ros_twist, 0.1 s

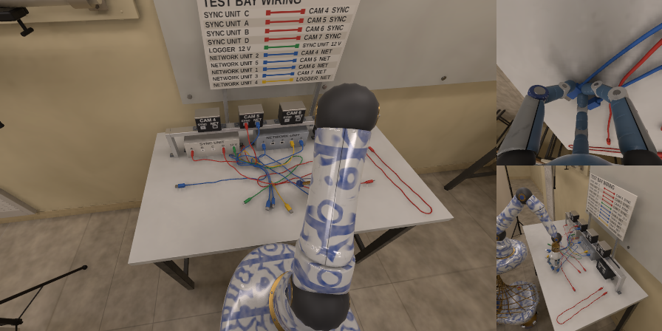R 386 -210 814, -16 -14 -98, 80 -60 -4, 9, tips 0 -15 146, 8 8 143, -5 10 143. Base. Head -8 50. Camera 16 141 1524, 64 -9 -77, -14 -99 0

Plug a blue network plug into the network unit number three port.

twist: {linear: {x: 0.000, y: -0.005, z: 0.022}, angular: {x: 0.00, y: 0.00, z: 0.00}}
gripper: {position: 0.000}
thumb: {thumb_x: 0.000, thumb_y: 0.000, thumb_z: 0.000}
index: {index_x: 0.000, index_y: 0.000, index_z: 0.000}
middle: {middle_x: 0.000, middle_y: 0.000, middle_z: 0.000}
cmd_vel: {linear: {x: 0.000, y: 0.000}, angular: {z: 0.00}}
head: {pan: 0.00, tilt: 0.00}
